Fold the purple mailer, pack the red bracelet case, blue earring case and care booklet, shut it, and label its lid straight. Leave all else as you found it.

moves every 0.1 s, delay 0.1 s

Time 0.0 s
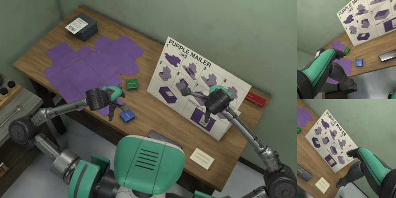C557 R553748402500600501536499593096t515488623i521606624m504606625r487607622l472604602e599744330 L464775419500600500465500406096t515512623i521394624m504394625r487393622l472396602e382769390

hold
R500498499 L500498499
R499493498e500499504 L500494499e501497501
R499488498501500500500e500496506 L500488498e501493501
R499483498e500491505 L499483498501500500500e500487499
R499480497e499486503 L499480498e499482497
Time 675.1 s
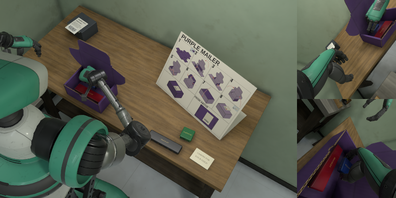C557 R430813476518593532416498554050t515515624i524580625m507580625r490543556l478541551e484761377 L360789495500600500418500443050t515486624i521420625m504420625r487420622l473418609e306756408

hold
R500500500
R500504500
R500509500
R500512500
R500512500
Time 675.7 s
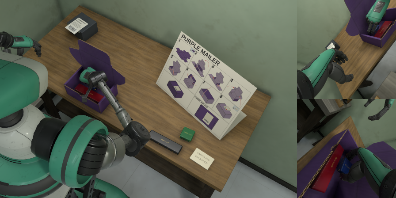C557 R430816477518593532416498554050t515515624i524580625m507580625r490543556l478541551e484762377 L360789495500600500418500443050t515486624i521420625m504420625r487420622l473418609e306756408

R500512500
R500512499
R500507500
R500502500
hold
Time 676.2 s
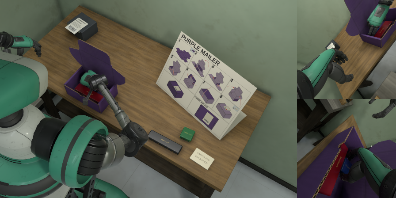C557 R430821477518593533416498554050t515515624i523580625m507580625r490543556l478541551e482763377 L360789495500600500418500443050t515486624i521420625m504420625r487420622l473418609e306756408

Rt502517497i500491499m499491498l500501500
Rt502513499i500493500m499493499
Rt500504500i500498500m500498500l500499500
Rt500499500i500501500m501500500l500499500
Rt500499500i500501500m501501500
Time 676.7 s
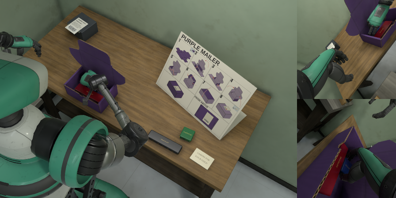C557 R430821477518593533416498554053t515513624i524581625m507581625r490543556l478541551e482763377 L360789495500600500418500443050t515486624i521420625m504420625r487420622l473418609e306756408

Rt500499500i500502500m500502500
Rt500499500i500502500m500502500
Rt500499500i500502500
Ri500502500
R500500500t500498500i500504500m500501500
Rt500497500i500505500m500502500
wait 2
Rt500497500i500504500m500502500r500499501l501500501
Rt500497500i501504500m500503500r500499502l501498503
Ri501504500r500498506l501498505
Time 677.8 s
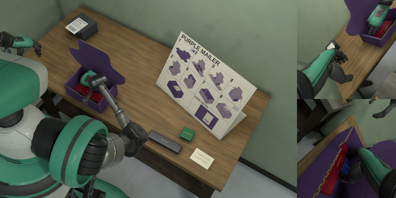C557 R430821477518593533416498554063t515509624i523587625m507585625r490543556l478541551e482763377 L360789495500600500418500443050t515486624i521420625m504420625r487420622l473418609e306756408

Rr500499504l500499503
Rl500500502
Ri500500499r500500502l501500502
R500498500l501500502
R499486499i500499500r500500502
R499473498i500499501r500500502l500500502
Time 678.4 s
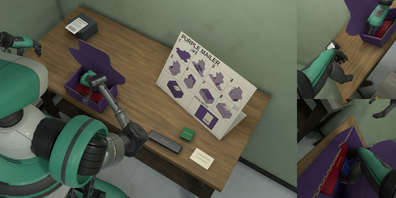C557 R430821477518593533416498554067t515506624i524590625m507587625r490541563l479539557e482763377 L360789495500600500418500443050t515486624i521420625m504420625r487420622l473418609e306756408

R499464496i500497501r500500502e513492501
R499461492r500500502l500500502
R499459484499501500500
R502458477499503500500t500499500i500500499r500499501
R511465471498508502500
